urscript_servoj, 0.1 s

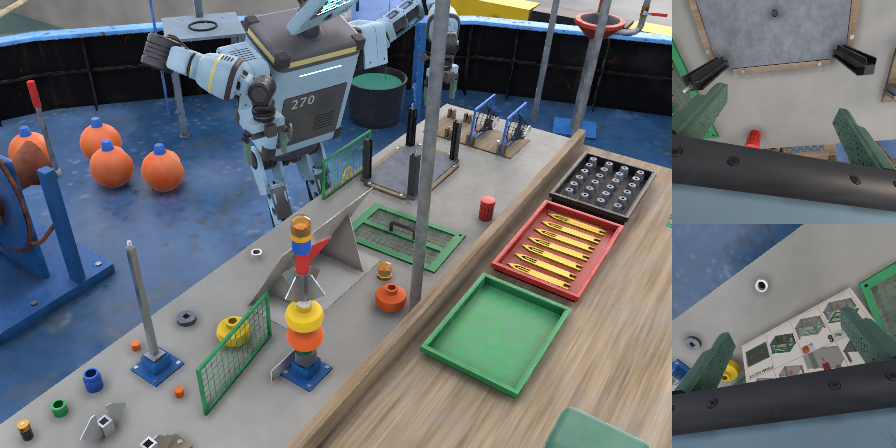R joints 5 122 19 131 -64 72 -134, 342 -332 349, 0 0 -100, 0 100 0, 110. L joints 29 114 -8 132 109 -76 36, 310 405 327, 0 0 -100, 0 100 0, 110. Torso joints 465. Base. Camera 1866 -1150 1300, -67 47 -58, 58 82 0
servoj([0.0890, 2.1319, 0.3358, 2.2835, -1.1132, 1.2620, -2.3376]) # right
rq_move(0) # right
servoj([0.5120, 1.9884, -0.1482, 2.3121, 1.9109, -1.3338, 0.6323]) # left
rq_move(0) # left
set_torso([0.465])
set_base([0.000, 0.000, 0.0000])

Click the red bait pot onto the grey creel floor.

servoj([0.1132, 2.1177, 0.3242, 2.2989, -1.1184, 1.2708, -2.3321]) # right
servoj([0.5484, 1.9942, -0.1754, 2.3293, 1.9129, -1.3314, 0.6356]) # left
set_base([0.010, 0.003, -0.0106])
